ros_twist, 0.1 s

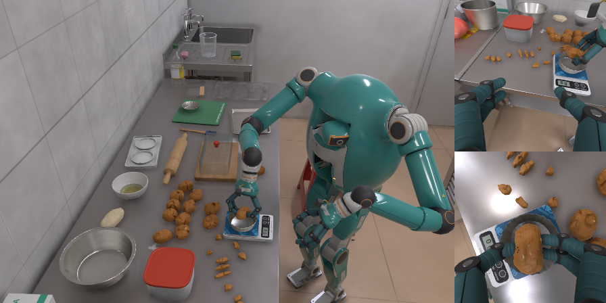R 555 8 70, 29 17 -94, 50 -87 0, 27, tips 0 -23 129, 12 22 130, -12 22 130. L 493 241 150, 66 -42 -62, -54 -84 1, 79, tips 0 49 146, 12 -47 146, -12 -48 147. Base. Camera 1183 850 1078, -46 -69 -56, -83 56 -1

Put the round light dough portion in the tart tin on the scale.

right_twist: {linear: {x: 0.000, y: -0.001, z: -0.042}, angular: {x: 0.00, y: 0.00, z: 0.00}}
right_gripper: {position: 0.025}
right_thumb: {thumb_x: 0.000, thumb_y: 0.000, thumb_z: 0.000}
right_index: {index_x: 0.000, index_y: 0.000, index_z: 0.000}
right_middle: {middle_x: 0.000, middle_y: 0.000, middle_z: 0.000}
left_twist: {linear: {x: 0.000, y: 0.000, z: 0.000}, angular: {x: 0.00, y: 0.00, z: 0.00}}
left_gripper: {position: 0.079}
left_thumb: {thumb_x: 0.000, thumb_y: 0.000, thumb_z: 0.000}
left_index: {index_x: 0.000, index_y: 0.000, index_z: 0.000}
left_middle: {middle_x: 0.000, middle_y: 0.000, middle_z: 0.000}
cmd_vel: {linear: {x: 0.000, y: 0.000}, angular: {z: 0.00}}
